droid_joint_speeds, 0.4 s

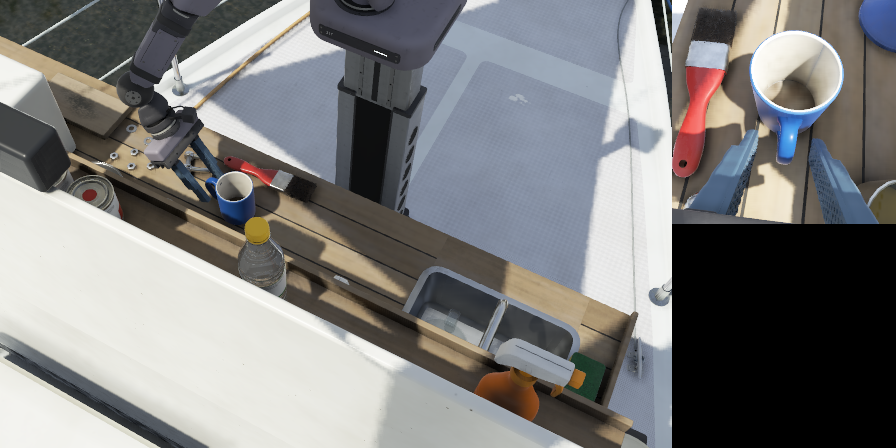R joints 35 69 73 29 60 -144, 474 -147 914, -1 51 -86, 100 1 0, 52. Torso joints 979. Camera 1170 493 2225, -48 -23 -85, -47 88 2

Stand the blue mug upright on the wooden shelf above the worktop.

[0.00, 0.00, 0.00, 0.00, 0.00, 0.00, 1.00, 0.000]
